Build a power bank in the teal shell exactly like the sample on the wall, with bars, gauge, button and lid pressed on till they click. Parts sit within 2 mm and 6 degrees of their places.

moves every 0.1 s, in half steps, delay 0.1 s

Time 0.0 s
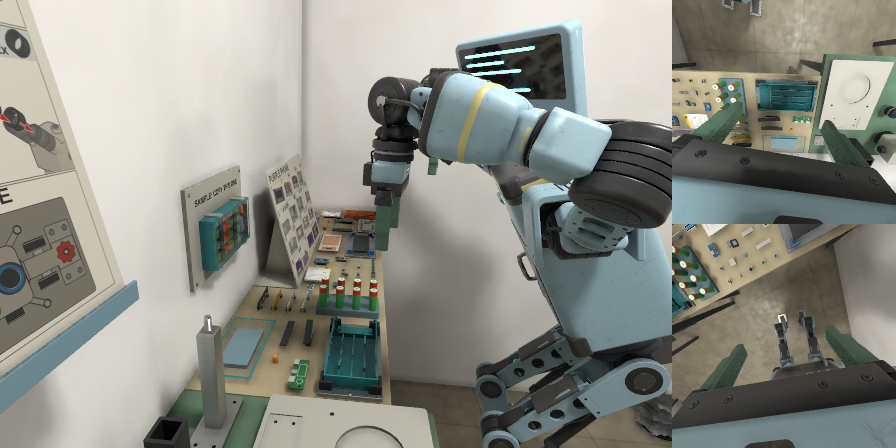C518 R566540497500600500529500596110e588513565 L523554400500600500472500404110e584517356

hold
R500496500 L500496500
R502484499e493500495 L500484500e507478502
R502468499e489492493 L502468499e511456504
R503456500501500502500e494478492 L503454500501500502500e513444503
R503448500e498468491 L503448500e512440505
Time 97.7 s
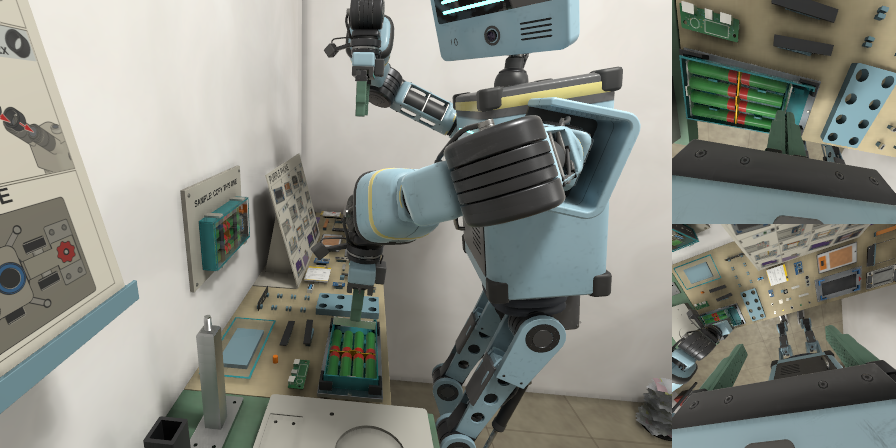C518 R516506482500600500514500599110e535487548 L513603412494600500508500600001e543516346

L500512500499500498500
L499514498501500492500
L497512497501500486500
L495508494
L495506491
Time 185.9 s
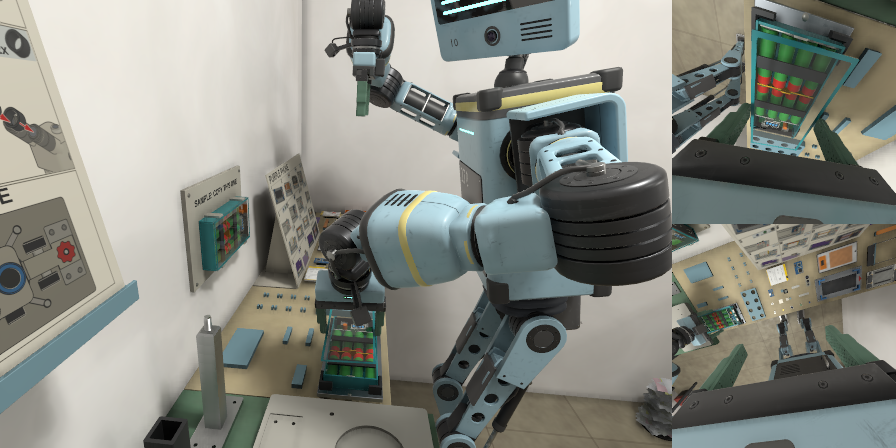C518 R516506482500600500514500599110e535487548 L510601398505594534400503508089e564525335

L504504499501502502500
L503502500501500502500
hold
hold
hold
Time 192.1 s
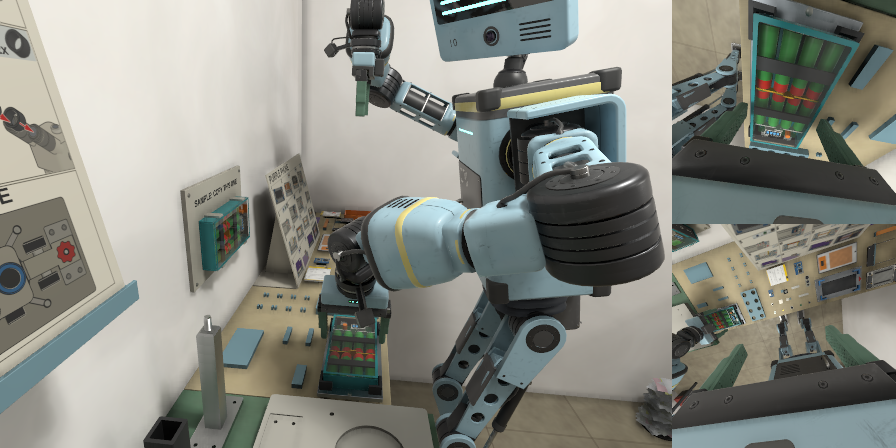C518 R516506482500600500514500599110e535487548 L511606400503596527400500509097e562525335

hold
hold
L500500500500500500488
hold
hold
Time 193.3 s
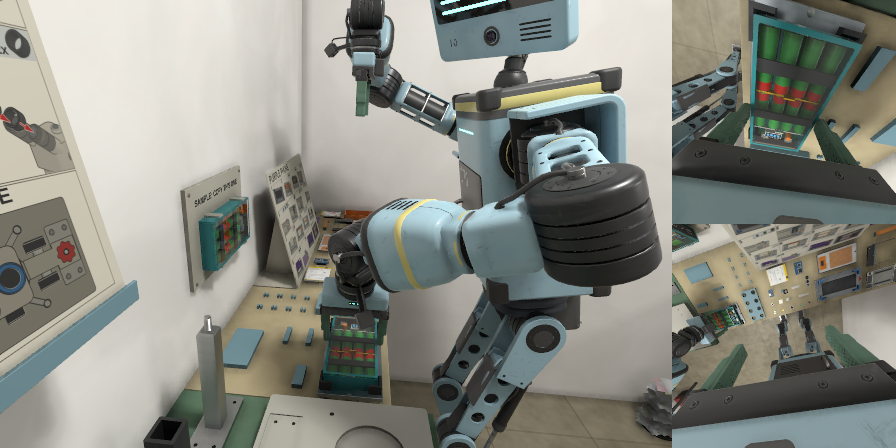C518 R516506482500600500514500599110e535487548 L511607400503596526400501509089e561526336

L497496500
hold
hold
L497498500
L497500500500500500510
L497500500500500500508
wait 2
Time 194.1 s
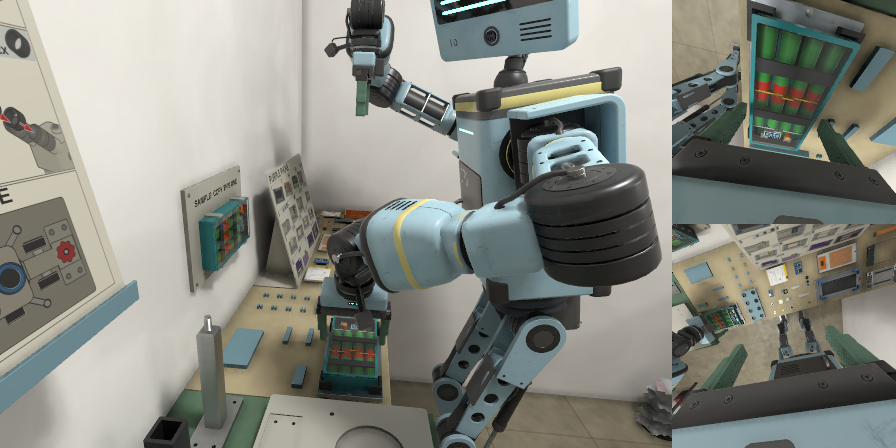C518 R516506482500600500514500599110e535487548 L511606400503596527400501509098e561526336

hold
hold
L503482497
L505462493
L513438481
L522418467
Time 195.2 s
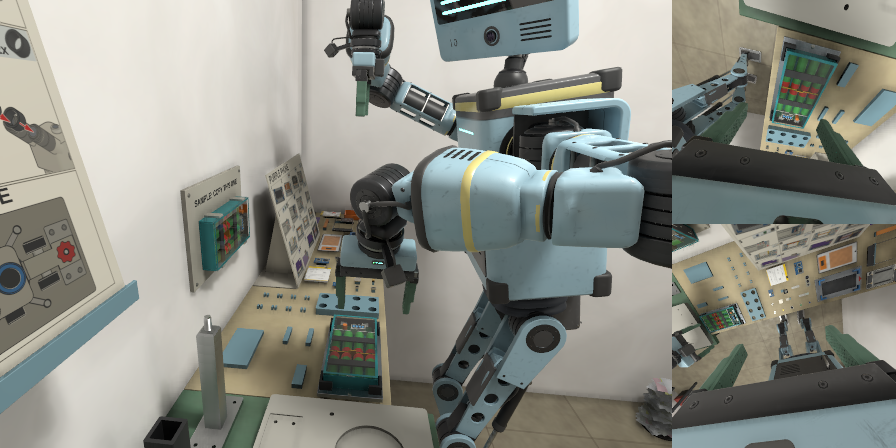C518 R516506482500600500514500599110e535487548 L519580388502596527400500509097e582519330

hold
hold
hold
hold
hold
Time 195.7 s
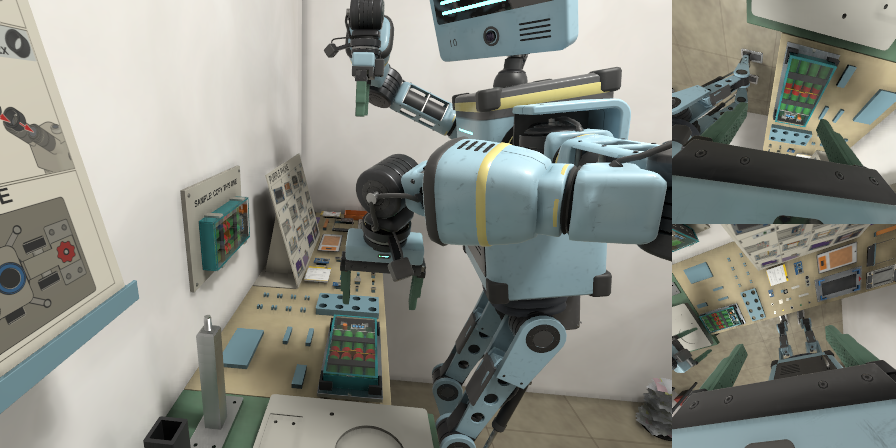C518 R516506482500600500514500599110e535487548 L520579387503596527400500510097e582518330

hold
hold
hold
hold
hold
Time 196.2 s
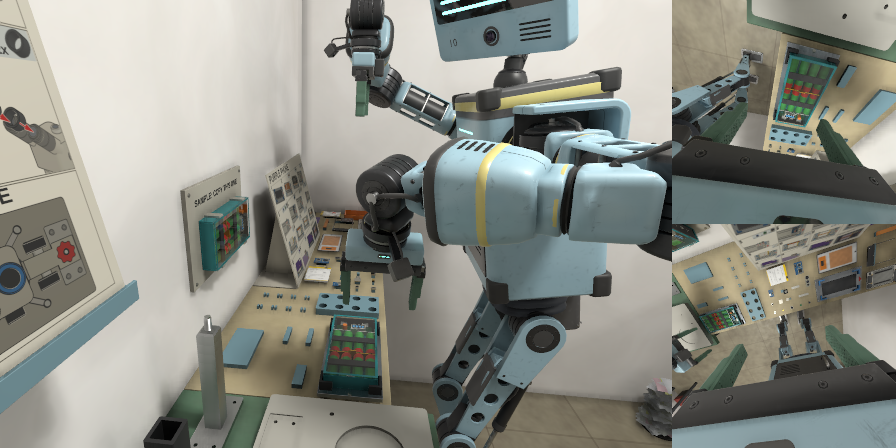C518 R516506482500600500514500599110e535487548 L520579387503596527400500510097e582518330

done
